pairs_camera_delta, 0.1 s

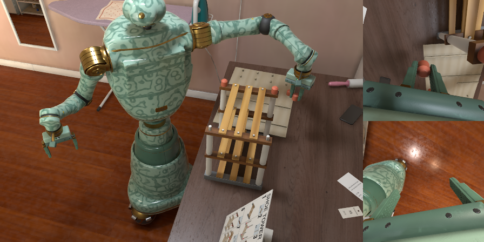R -538 134 1589, 3 72 70, -92 29 -26, 110. L 509 -110 1557, 3 72 70, -80 -40 44, 26. Base. Camera 1305, -3 -72 -70

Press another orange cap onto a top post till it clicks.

R: position x=+0 y=+0 z=+0 rotation rx=+0.0 ry=+0.0 rz=+0.0 | L: position x=-26 y=+26 z=-52 rotation rx=-0.1 ry=+0.0 rz=+0.2 grip=-26 | base forward=+0 left=+0 turn_left=+0.0
